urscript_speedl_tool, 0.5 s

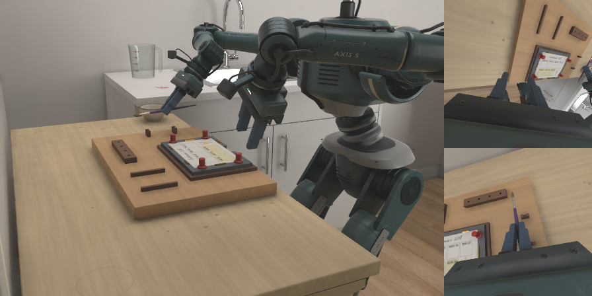R -160 318 1314, -62 73 -28, -41 0 91, 7. L 50 259 871, -19 88 43, -36 -47 81, 40. Base. Camera 427, 0 31 95, 100 0 0

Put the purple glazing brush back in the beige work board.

speedl(in_tool([-0.049, 0.029, 0.091, 0.00, 0.13, 0.00]), a=5) # right
rq_move(255) # right
speedl(in_tool([0.000, 0.000, 0.000, 0.00, 0.00, 0.00]), a=5) # left
rq_move(162) # left
set_base([0.000, 0.000, 0.000])
